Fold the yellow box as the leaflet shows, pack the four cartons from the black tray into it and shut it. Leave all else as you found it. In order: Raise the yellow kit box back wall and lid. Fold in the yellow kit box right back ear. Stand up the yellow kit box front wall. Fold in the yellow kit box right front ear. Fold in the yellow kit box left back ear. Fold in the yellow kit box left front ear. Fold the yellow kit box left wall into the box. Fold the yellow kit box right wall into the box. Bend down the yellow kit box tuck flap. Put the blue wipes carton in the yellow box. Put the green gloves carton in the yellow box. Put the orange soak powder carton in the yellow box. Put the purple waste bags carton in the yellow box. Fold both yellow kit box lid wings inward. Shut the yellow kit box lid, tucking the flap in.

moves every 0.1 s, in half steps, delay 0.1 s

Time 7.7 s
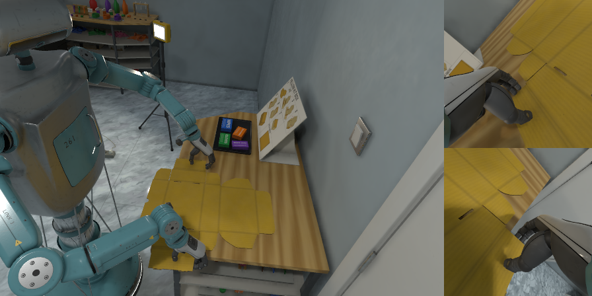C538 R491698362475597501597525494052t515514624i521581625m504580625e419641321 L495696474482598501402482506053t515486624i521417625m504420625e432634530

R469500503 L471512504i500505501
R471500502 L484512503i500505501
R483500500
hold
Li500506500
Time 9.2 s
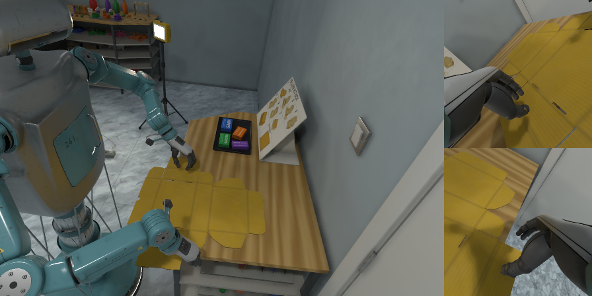C538 R487689364472589535591536480074t515502624i521592625m504591625e414641316 L478688458505600493403507524023t515473624i521435626m504435625e424636535

R512494502530524507500 L446500446491518473500t500499500i500501500m500501500e472530496
R514496503530524507500 L446500446489518472500t500496499i500504499m500503499
R514496503528524506500 L447500448490518471500t500502501i500498501m500499500
R514496503528524506500 L449500449490518471500
R514496503530524507500 L449500447489518472500
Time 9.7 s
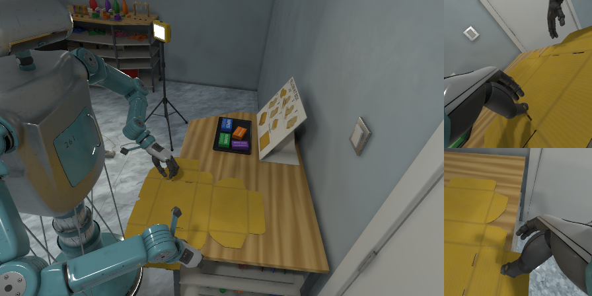C538 R491687365478574563583548472074t515502624i521592625m504591625e413642316 L464688444529594482413534537017t515469624i521438625m504437625e415645534

R515498501530524507500 L451500448491518473500
R515498501528524506500 L453502448492518471500e470530482
R515496501528522506500 L458506452491518473500
R515496501530522507500 L473518471491512479500
R515498501530524507500 L489532489493504489500
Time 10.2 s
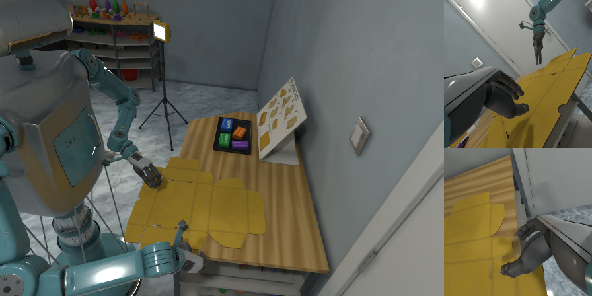C538 R495685367490553584573561470074t515502624i521592625m504591625e410646317 L452688430547583468431556546020t515471624i521436625m504435625e407653530

R514500503528524506500 L498540499496500494500
R512498502528524506500 L501542503496500494500
R513498500529524509500 L501542503495500492500
R513498499529524509500 L499540502496500494500e490510492
R513500500528524506500 L497526501
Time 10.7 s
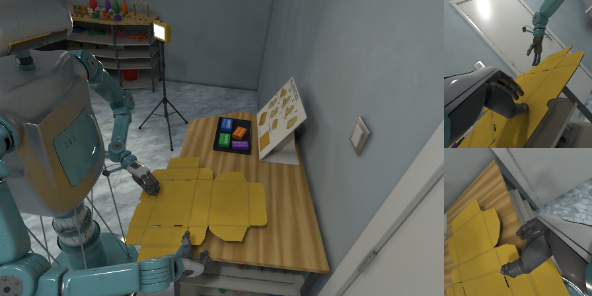C538 R500684367507529595562574473074t515502624i521592625m504591625e408650320 L452698430552577464436564543019t515470624i521436625m504435625e400657528

R514500503528524506500
R512500502530524507500 Lt499502500
R512500502530524507500
R513500500530524507500 Lt499503501
R513500500528524506500
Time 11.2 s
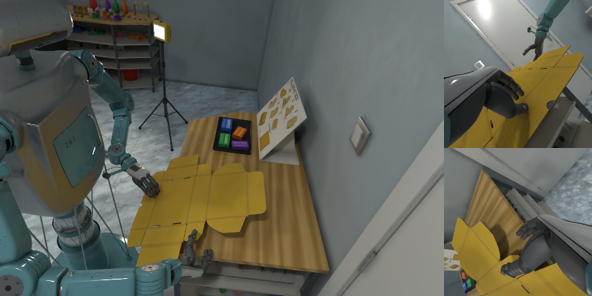C538 R504683368527504596552584482074t515502624i521592625m504591625e405654324 L452700430552577464436564543019t515470624i521436625m504435625e400658527

R510500502528524506500
R510500502530524507500
R512500502530524507500
R512502507525522507500 Lt500502500
R521500525516514504500
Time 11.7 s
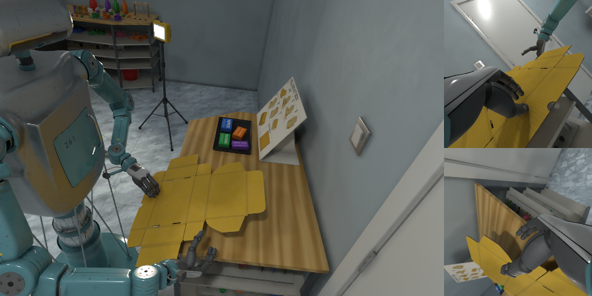C538 R508682368548482586543590494074t515502624i521592625m504591625e401659329 L452700430553577464436564543020t515471625i521436625m504435625e400658527

R530500545
R537500556
R537500556
R535500556
R534500551 L503494499499500497500
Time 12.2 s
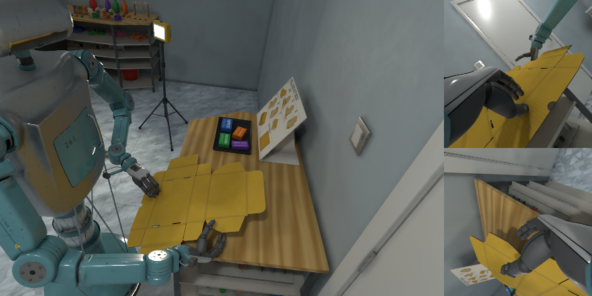C538 R516682380552479583542591497074t515502624i521592625m504591625e407661337 L452700430553577464436564543020t515471624i521436625m504435625e400658527

R522500534 L509464499495500492500
L521436495490500486500
L542444484487500482500
L564468471486500480500t500499500e530510471
L577490465486500480500e538516456
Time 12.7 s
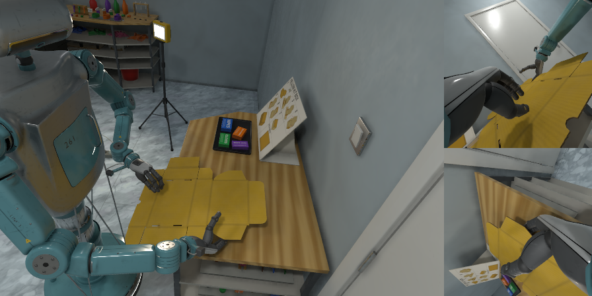C538 R520682386552479583542591497074t515502624i521592625m504591625e412660342 L459690427560568459444573538022t515472625i521436625m504435625e402657527

L573504463486500480500e536518449
L545518476490500486500t500499500
L515528493495500492500
L499532502
Ri500499501 L497532501497500497500
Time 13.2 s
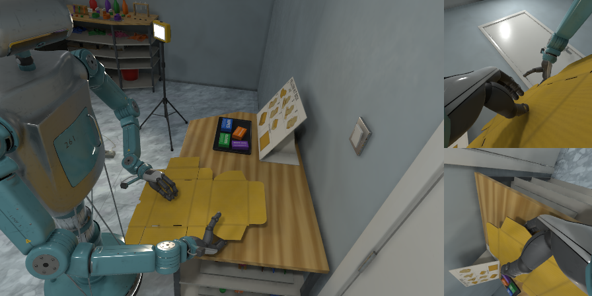C538 R520682386552479583542591497074t515502624i521592625m504591625e412660342 L471693421569556453454583531020t515470624i521436625m504435625e408661517

L498536499497500497500
L500538500499500497500t500507501
Ri500497500 L500532500t500513503
Lt500519504
Lt500523505
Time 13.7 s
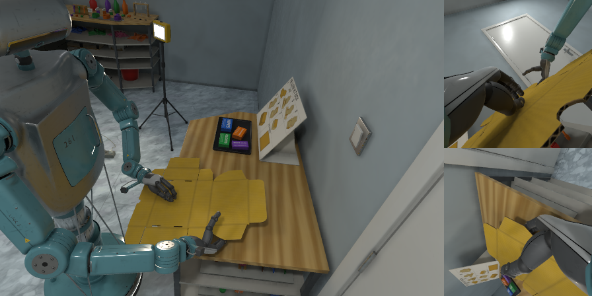C538 R519681386552479583542590497075t515502624i521592626m504592625e412660342 L471697421570552452457585529005t515455620i521436625m504435625e408662515

Ri500498500 Lt500527506
Lt500530506
Lt500533506
R504502500 Lt500536506
R505502498 Lt501539505
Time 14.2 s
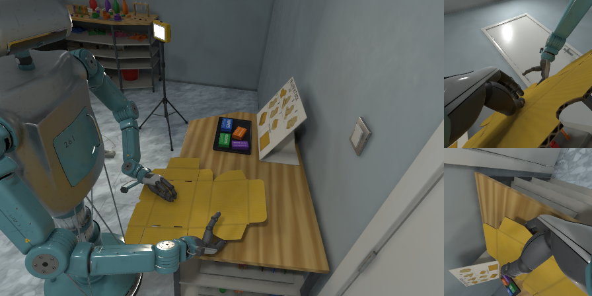C538 R519682386552479583542591497074t515502624i521592625m504592625e412660342 L471696421570553452456585529006t515457621i521436625m504435625e408662515

Lt501541504
Lt501543504
Lt501543503
Lt501543503
Lt501544502
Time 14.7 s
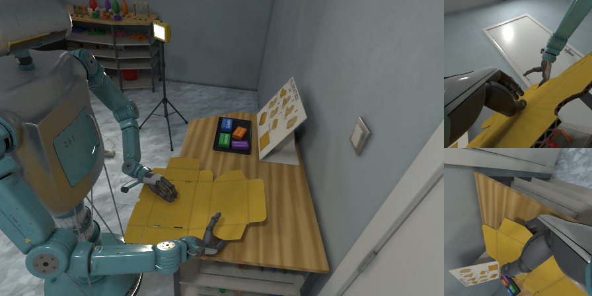C538 R520682386552479583542591497074t515502624i521592625m504592625e412660342 L471696421571552452457585529010t516461622i521436625m504435625e408662515

R500498500498496493500t500506500i500499500m500494500 L498530499
R494494504492490480500i501500500m500489500 L498526499
R491492507489484472500t500506500i501500500m500493500 L498526499
R490488509488482470500t500506500i500501500m500502500
R488486508488484470500t500505500i499500500 Lt501541502
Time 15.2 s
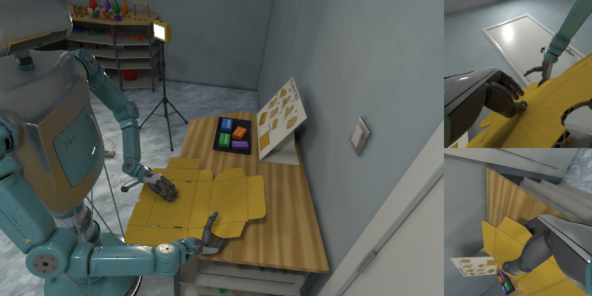C538 R518680387541477588556583496066t515508624i522592625m504587626e412660343 L471695421571552452457585529014t516464622i521436625m504435625e408662515

R486484510487484472500t500501500i499499500m500499500 Lt501542502
R484480509485484471500t501507500i500492501m500494500
R483476506483484470500t501517498i500485500m500490499
R479474505483486472500t502528495i500478499m500487498 Lt501542501
R475472504482484474500t502525495i499481499 Lt501542501
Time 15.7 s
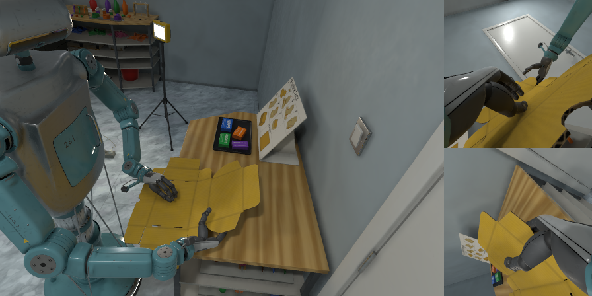C538 R512675389522481596577564494049t516521623i521586626m504584625e410661343 L471695421571551452457586528015t516465623i521436625m504435625e408662515

R473474505480484473500t499487502i500497500m500499501
R471478504478486475500 Lt501543500
R469480503476488474500i500505500m500503501
R467480503476488474500i500501500e477498470
R466482504477490476500
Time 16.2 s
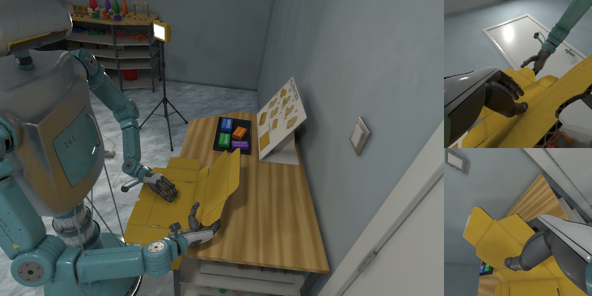C538 R504669390508498600591542494052t515515625i521582625m504581625e406662338 L472694421571552452457586528016t516467624i521436625m504435625e408662515

R466484504477490476500
R464486504475492476500i500498500m500498500 Lt501541500
R462490505474492473500i500497500 Lt501540500
R462492505476494474500m500497500
R462494505475496476500i500497500
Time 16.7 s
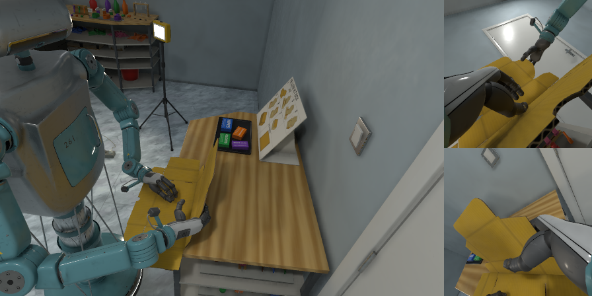C538 R493666391503521598598518494053t515513625i521582625m504582626e399661331 L472694421571552452457586529016t516467624i521436625m504435625e408662515

R457498505475498476500 Lt502539500
R451504505480498473500i501497500
R441512504486498469500m500497499
R430520506494498466500
R423530505501498464500i500499500
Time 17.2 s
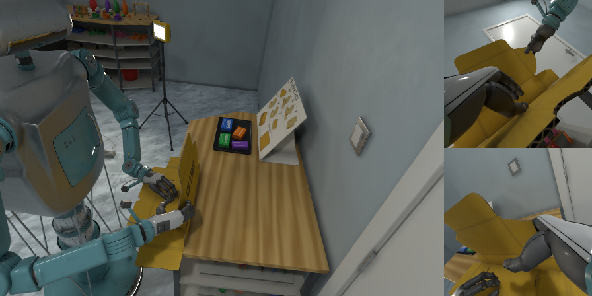C538 R480667392509537592599490494052t515513625i522579625m504581625e386662326 L472694421571552452457586529016t516467624i521436625m504435625e408662515

R426542504503500465500i499500500
R435554503501500464500i499501500
R439562503501500464500i499502500 Lt501538501
R470538501501500481500
R517490500500500511500i500501500
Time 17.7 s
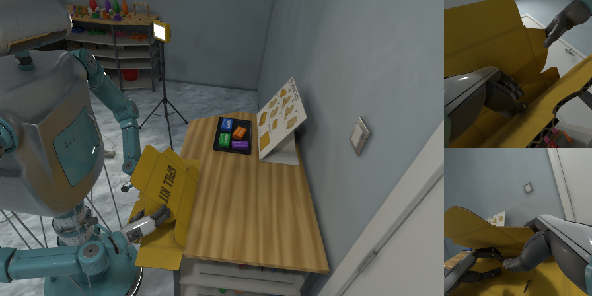C538 R462678393521531593591459494054t515513625i521580625m505584625e362667338 L471695421571552452457586529015t515466624i521436625m504437625e408662515

R555460497501498532500m499493500 Lt502539501
R572448495501500539500m499496500
R577456495501500539500 Lt502538501
R582466492501502539500
R580478491505502538500m500499500
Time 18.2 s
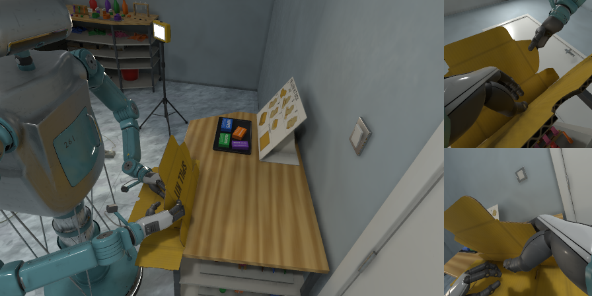C538 R476668393510536593599485495051t515513625i521580625m504578625e379660322 L471695421571552452457586529015t516466624i521436625m504435625e408662515

R571488492513502535500
R558498494520502531500m500501500 Lt501537501
R549502495524504528500
R544506495526504527500
R543510493527504525500
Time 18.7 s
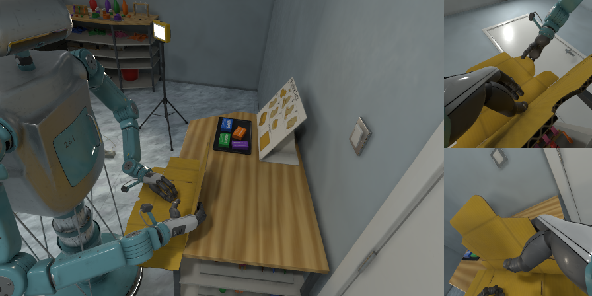C538 R492665391502524597599516494052t515513625i521580625m504579625e397658324 L471695421571552452457586529015t516466624i521436625m504435625e408662515

R534510496521504518500m501501500
R518506498509504510500 Lt501537501
hold
Lt501536501
R503502499500500500500
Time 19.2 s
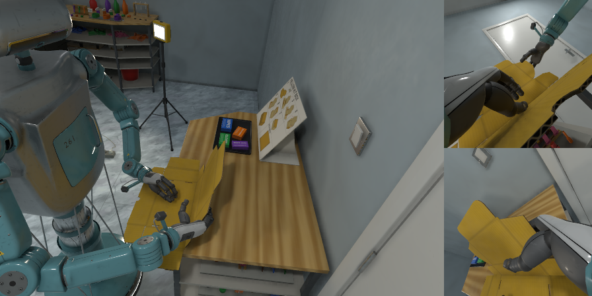C538 R497666391503512599596528494052t515513625i521581625m504580625e402659328 L471695421571552452457586529015t516466623i521436625m504435625e408662515

hold
Lt501537501
R505506481t500498500i500502500m500502500 L496528500
R509512448 L496524500
R512520423 L496522500t501537501
R516522418497500497500 Lt501537501
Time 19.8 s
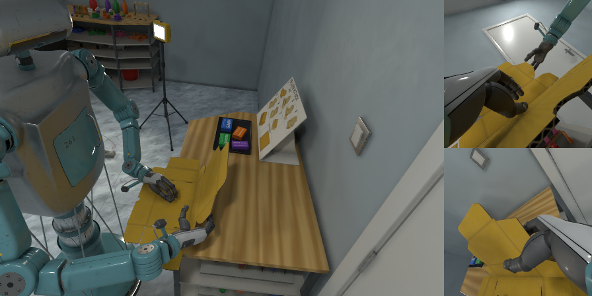C538 R498668383503512599596528494055t515512625i521582625m504582625e402658328 L472694421571552452457585529017t516467623i521436625m504435625e408662515

R525526433491500490500 L495524502
R539530453483498483500 Lt501536501
R550534470476498478500 Lt500537501
R553534477473498475500
R553534479473498475500
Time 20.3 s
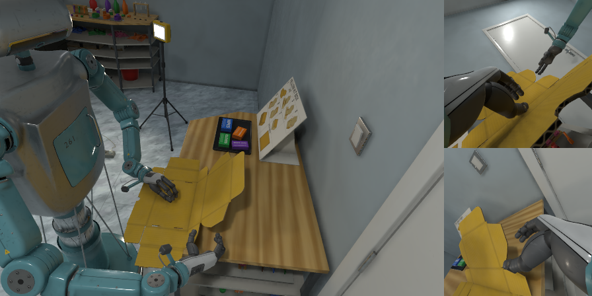C538 R507676369504525597599513493056t515511625i521582625m504582625e409655329 L472694421571552452457586529018t516469624i521436625m504435625e408662515

R553536479473498475500 Lt500537500
R543542488472498479500
R525554501472500483500 Lt499537500
R503554520476494489500
R484538548481482493500 Lt499536500
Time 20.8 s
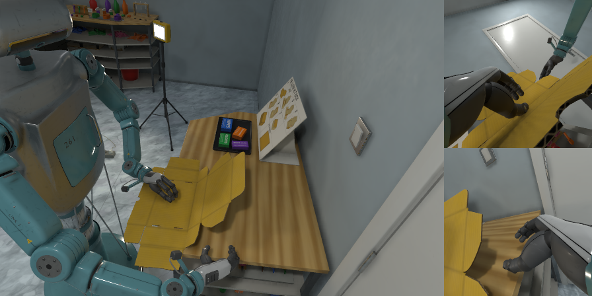C538 R517688366509546588600492494056t515511625i521582625m504582625e422651336 L472694421571552452457586529019t516469624i521436625m504435625e408662515

R474520559487472495500
R467510549493468495500
R462502533499466497500
R459500523501464498500
R459498523501468498500
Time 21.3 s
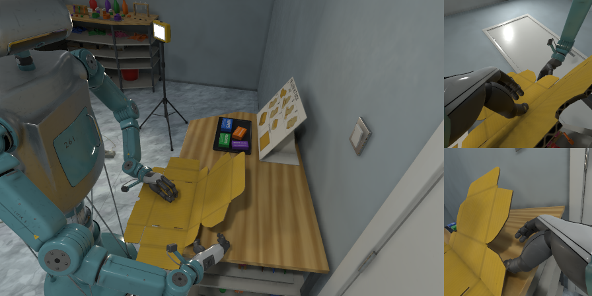C538 R508692378488553584597488522056t515511625i521582625m504582625e424651340 L472694421571552452457586529019t516469624i521436625m504435625e408662515

R460494528500476500500 Lt499535500
R458496531500486500500
R463496535
R467498537501506498500
R471500536502518494500t502499500
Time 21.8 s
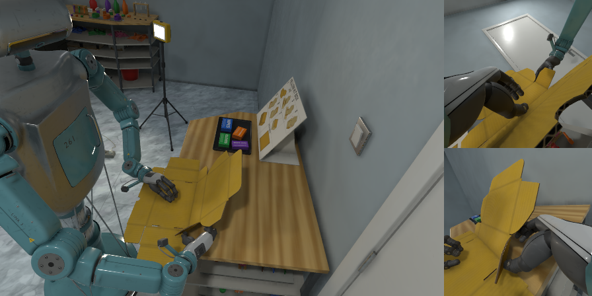C538 R497691386476553581592486536055t514512625i521582625m504582625e419654339 L472694421571552452457586529019t515469624i521436625m504435625e408662515

R474502531502528490500e414544489
R473504526502532488500e413538493 Lt499534501
R473504522501534485500
R475506522499534485500t502500499
R475508522497534486500
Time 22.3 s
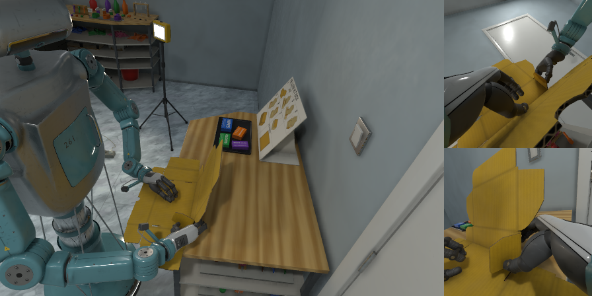C538 R490691393504554584597476510056t515511624i521583625m504582625e398664337 L472694421571552452457586529018t515469624i521436625m504435625e408662515

R476508525495534485500
R480512520496526488500t502500500i501499500
R490524515498512493500 Lt499534500
R498536510500502496500t501500501
R500542504499500497500 Lt499533501
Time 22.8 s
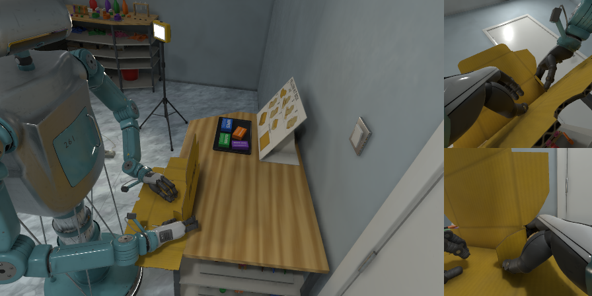C538 R486695397527553580594467491055t518512624i522582625m504582625e382669342 L472694421571552452457586529018t515469624i521436625m504435625e408662515

R499538502496500499500t496499501
Rt492496501
Rt486493501i499499500 Lt500533501
Rt484491501 Lt500533501
R500520504496500499500t481489501
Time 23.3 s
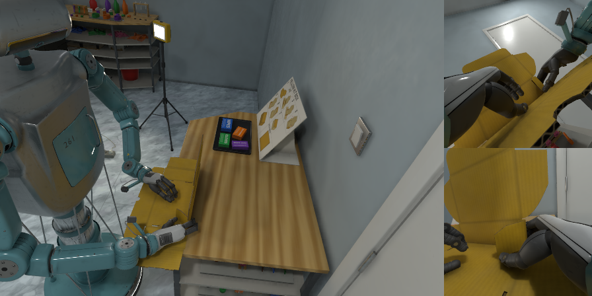C538 R486698397527553581594467490049t529518624i521582625m504582625e383670344 L472694421571551452457586528018t515469624i521436625m504435625e408662515

Rt479488500 Lt500532501
R500520506t477487500
Rt475486499 Lt500532501
R500526504t473486498 L493510502507506509500t501539499i500493500m500493500
R499532504t475484498 L489478496513514516500t502545497i500487500m500488500
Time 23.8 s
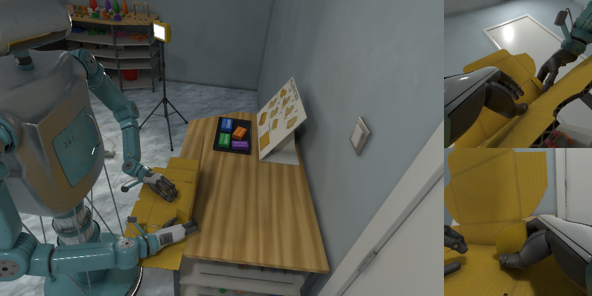C538 R486697397527552581594467490050t527516624i521582625m504582625e383670344 L472694421570552452457585529018t515469624i521436625m504435625e409662515

R498536506t472484498i501500500 L467464490515522518500t503549495i500483500m500484500
Rt471484498 L441476486512530513500t501539494i500487500m500487500
Rt467483497 L425492483509534510500t503526494
Rt464483496 L419500483508536507500t499518495i500497500e504480529
Rt463482496 L415504481508536507500t503509497e504482523
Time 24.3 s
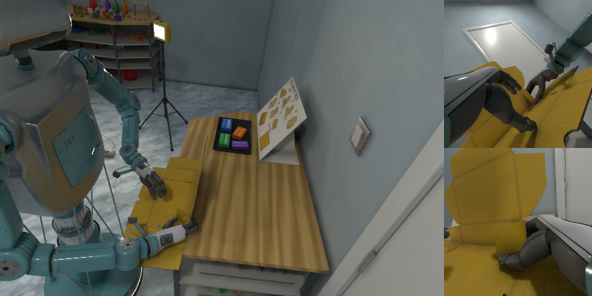C538 R487697397527551582594468489052t528515624i521582625m504582625e383670344 L458687417552564444457577548074t515506623i521418625m504417625e409657524

Rt462482495 L415502481508534507500t504502498e504484518
Rt480492500i500498500m500499500 L418504480506534507500t507496499e504488512
Rt486500501i500495500m500498500 L424510480506534507500t508493500
Rt487501501 L448530480505528504500t499485503
Rt486501501i500495500m500497500 L480560484503520503500t495484503
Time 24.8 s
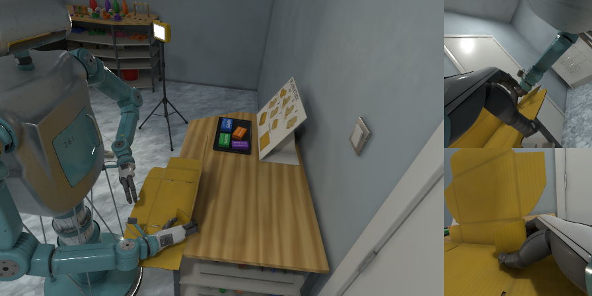C538 R486698396526552582594468490048t531518623i521581625m504581625e383670344 L436689412530570436471571564075t522506621i521417626m504417625e410653528

Rt484503501i499493500m500496500 L507562488503512503500t493486502
R499524508t484500501m500495500 L524534492t496492501
Rt483498501i500496500m499496500 L534506494
Rt483496501m499497500 L537500499
Rt483496501i500498500m499498500 L532492499502496501500t500499500e518494496
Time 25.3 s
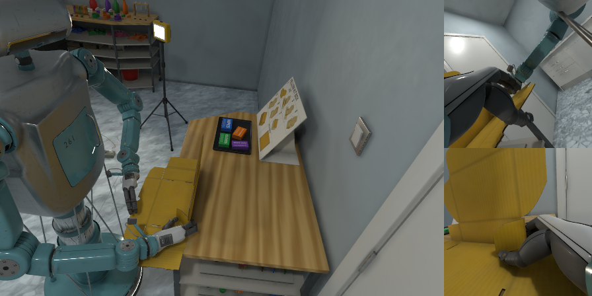C538 R486699396527552581594467490043t532520623i521578625m505579625e383670345 L439698409524572435475569567059t515491624i521417626m504417625e411656523

Rt483495501i500499500 L522478498504492501500e504498501
L517466496504488501500e512492502
Rt483494501m500499500 L518460496506482502500t498497500e539478499
L523454496511474504500t497496500e556472493
L529454498516468508500t497494500
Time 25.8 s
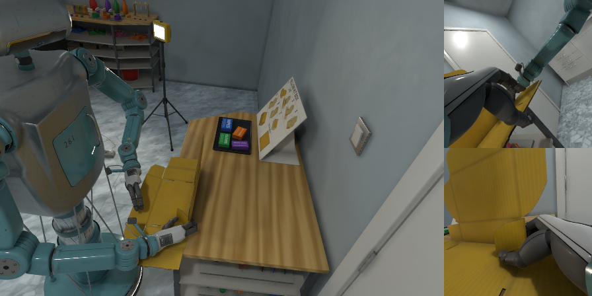C538 R487699397528552581594466490043t532520623i521578625m505578625e383670345 L444691408530575441465566566062t517494624i521417625m504417625e416653523

L534456496515466510500t497493500
L544462497514466509500t497492500
L550468497510466508500
L556476499509466505500t498491500e526504459
Ri500499500 L562484500507466505500e524504458
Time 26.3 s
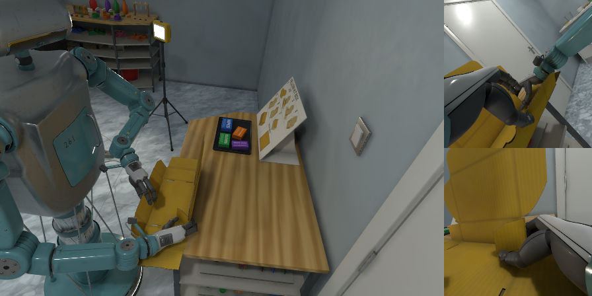C538 R487699397528552581594466489043t532520623i521578625m505578625e383670345 L454682408538583460441555558062t516493624i521417626m504417625e426651516

L566496499507468505500t497490500
L568508500505468504500t497490500
L563520502504470501500t497490500
L559532503502470501500
L540524502504476506500t497491500
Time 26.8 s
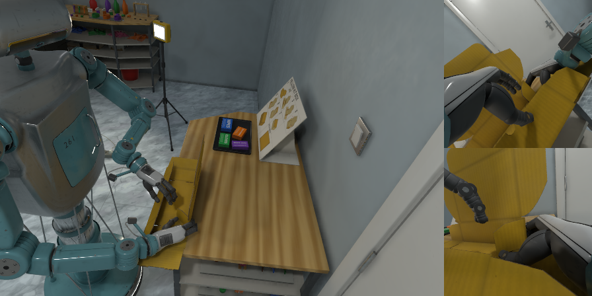C538 R487699397528552581593466489043t532521623i520579625m505579625e383670345 L469683409544586476424550541058t515490625i521417625m504417625e430654506

L502500501508492514500e513496483
L476486502512504519500
L457486501512508524500t499494500
L463478514509506527500t500497499
L492454538501500530500t501500500
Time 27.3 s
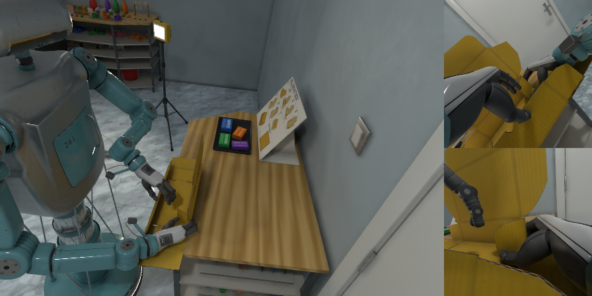C538 R487699397528552581593466489042t532522622i520580625m505578625e383670345 L464682409529594485416533542051t513483625i521417626m504417625e432654501

L520446565496492528500t501501500e518462554
L528466590492484522500t501503500e498464578
L528488602490480515500t501505500e478470594
L528500607491478514500t501505500
L528502607491478512500
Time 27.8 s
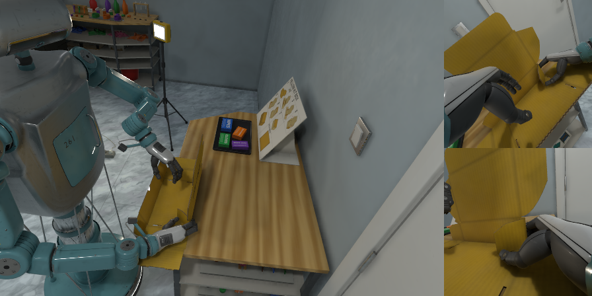C538 R487699397528552581593466489042t532522622i520580625m505578625e383670346 L468673430512597481406517531055t515487624i521417625m504417625e432646516

L528502607489478511500t500502500
L528504607488478510500
L533510606486478510500t500501500e448446581
L538520599482478508500
L546532588474478505500
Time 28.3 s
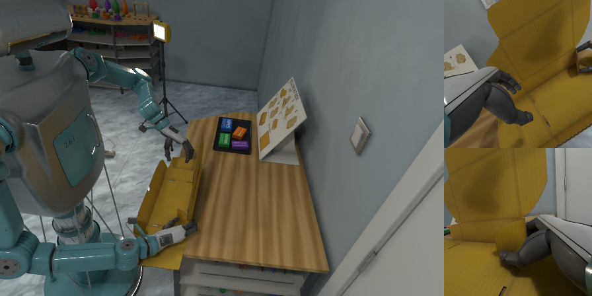C538 R487699397528552581593466489042t532522622i520580625m505578625e383670346 L475675458507596471401510509058t515489625i521417625m504417625e419635540

L548540578471478502500
L549544576470478500500
L539536562477482500500
L522520532487490500500
L508506507
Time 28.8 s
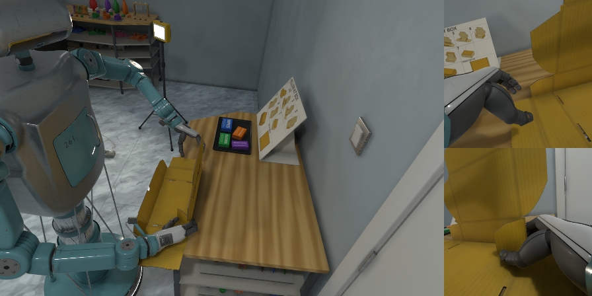C538 R487699397528552581593466489042t532522622i520580625m505578625e383670345 L486684476512587452401508489058t515490625i521417625m504417625e408629549

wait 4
L503502499
hold
L503502499
hold
hold
R497528503 L521530478500502500500
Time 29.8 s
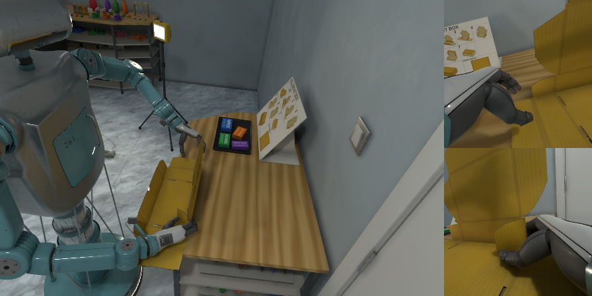C538 R487699397528552581593466489042t532522622i520580625m505578625e383670346 L487684476513586451401509489058t515490625i521417625m504417625e408629549

R497530503 L538554455500504500500
L534552432
L519530426502502501500e534546449
R496530505 L502512454506512507500
L491498490513524511500
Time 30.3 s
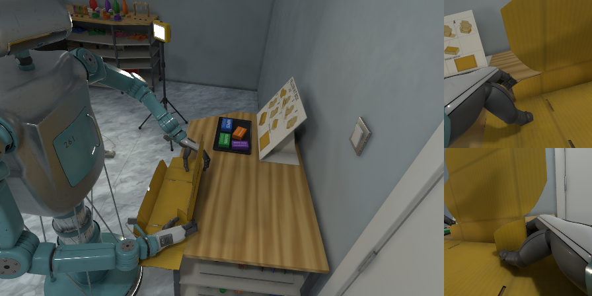C538 R487699397528551581593466489041t532522622i520580625m505578625e383670346 L492693462511587451401508492058t515490625i521417625m504417625e415640538

L474496507512524513500
L459496502509518510500
L446496484
L442498468
L453498448
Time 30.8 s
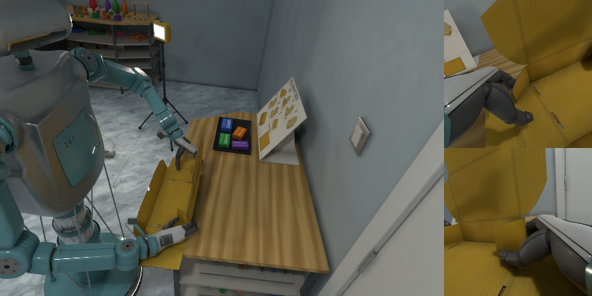C538 R487699397528551581593466489041t532522622i521580625m505578625e383670346 L481692460497591458400500508059t515490625i521415625m504417625e417635541

L473500434i500503500
L495502428
L509502437e530528454
L504502495500498500500i500501500
L490502560500494500500
